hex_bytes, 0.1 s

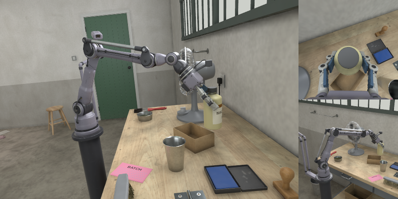R 233 218 706, 60 76 -25, -40 1 -92, 65. Camera 1297, -2 25 97, 100 9 0

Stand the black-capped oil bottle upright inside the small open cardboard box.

75380C768800800800768
